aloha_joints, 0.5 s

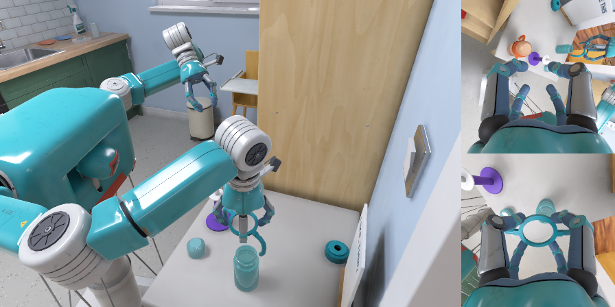R joints 93 41 -58 64 -83 103 -53, 562 -167 202, -2 14 -99, 14 -98 -15, 57, tips 0 -35 123, 34 0 123, 0 35 123, -36 0 123. L joints 76 69 -24 127 -83 88 54, 401 179 299, 46 -44 -77, 76 -25 60, 46, tips 0 29 123, 30 0 123, 0 -30 123, -29 0 123. Torso joints 398. Base. Camera 630 -585 657, -17 81 -56, 98 19 -3
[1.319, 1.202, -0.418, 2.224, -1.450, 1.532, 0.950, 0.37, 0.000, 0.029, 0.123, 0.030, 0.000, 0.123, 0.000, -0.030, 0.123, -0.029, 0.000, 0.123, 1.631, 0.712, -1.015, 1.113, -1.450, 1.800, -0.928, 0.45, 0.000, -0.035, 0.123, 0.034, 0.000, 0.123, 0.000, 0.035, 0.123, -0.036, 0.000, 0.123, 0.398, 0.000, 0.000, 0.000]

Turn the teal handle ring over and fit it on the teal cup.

[1.320, 1.202, -0.418, 2.224, -1.450, 1.533, 0.950, 0.36, 0.000, 0.029, 0.123, 0.030, 0.000, 0.123, 0.000, -0.030, 0.123, -0.030, 0.000, 0.124, 1.624, 0.668, -1.105, 1.140, -1.546, 1.785, -0.758, 0.33, 0.000, -0.023, 0.120, 0.018, 0.000, 0.118, -0.002, 0.018, 0.118, -0.018, 0.000, 0.118, 0.398, 0.000, 0.000, 0.000]
